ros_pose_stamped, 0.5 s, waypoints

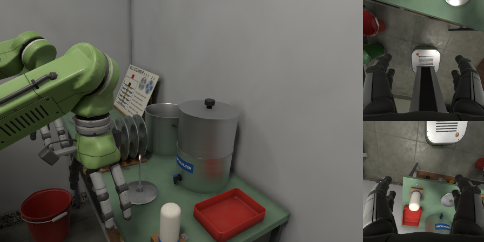R 377 -258 988, 0 0 -100, 0 100 0, 126, tips 18 -74 147, 18 74 147, -18 74 147, -18 -74 147. L 384 45 989, 0 0 -100, 0 -100 0, 126, tips 18 74 147, 18 -74 147, -18 -74 147, -18 74 147. Base. Camera 197 -644 1319, 68 64 -36, 70 -71 6
right_pose: {position: {x: 0.3773, y: -0.2579, z: 0.9883}, orientation: {x: 0.000, y: 1.000, z: 0.000, w: 0.001}}
right_gripper: {position: 0.1261}
right_thumb: {thumb_x: 0.0184, thumb_y: -0.0738, thumb_z: 0.1467}
right_index: {index_x: 0.0184, index_y: 0.0736, index_z: 0.1467}
right_middle: {middle_x: -0.0184, middle_y: 0.0736, middle_z: 0.1467}
right_ring: {ring_x: -0.0184, ring_y: -0.0736, ring_z: 0.1467}
left_pose: {position: {x: 0.3836, y: 0.0452, z: 0.9886}, orientation: {x: -1.000, y: 0.000, z: 0.000, w: 0.000}}
left_gripper: {position: 0.1261}
left_thumb: {thumb_x: 0.0184, thumb_y: 0.0740, thumb_z: 0.1466}
left_index: {index_x: 0.0184, index_y: -0.0741, index_z: 0.1465}
left_middle: {middle_x: -0.0184, middle_y: -0.0741, middle_z: 0.1465}
left_ring: {ring_x: -0.0184, ring_y: 0.0741, ring_z: 0.1465}
base: {forward: 0.0000, left: 0.0000, turn_left: 0.000}

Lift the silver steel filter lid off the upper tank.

right_pose: {position: {x: 0.3793, y: -0.2577, z: 0.9877}, orientation: {x: 0.000, y: 1.000, z: 0.000, w: 0.000}}
left_pose: {position: {x: 0.3852, y: 0.0455, z: 0.9874}, orientation: {x: -1.000, y: 0.000, z: 0.000, w: 0.000}}
base: {forward: 0.0831, left: -0.0065, turn_left: -0.075}
